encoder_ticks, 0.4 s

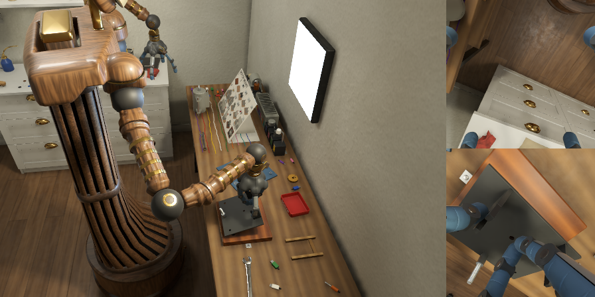R joints 89 66 -97 114 66 -93 127, 517 -499 961, -1 1 -100, -19 -98 0, 118, tips 0 -67 178, 2 0 179, -1 71 178, -10 0 179. L joints 107 124 -111 139 100 -52 83, 330 527 1127, 0 0 -100, -49 -87 0, 195, tips 0 110 179, 110 0 179, 0 -110 179, -110 0 179. Torso joints 447. Base. Camera 18 -1461 2166, 27 72 -64, 94 -33 2
3060,2801,939,3346,2796,985,3493,118,0,-67,178,2,0,179,-1,71,178,-10,0,179,3263,3453,780,3630,3184,1459,2995,195,0,110,179,110,0,179,0,-110,179,-110,0,179,447,0,0,2048

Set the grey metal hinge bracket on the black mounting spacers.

3044,2791,926,3309,2776,1011,3482,103,0,-21,162,-53,0,122,0,6,153,45,0,122,3264,3453,780,3630,3184,1459,2995,195,0,110,179,110,0,179,0,-110,179,-110,0,179,448,0,0,2048
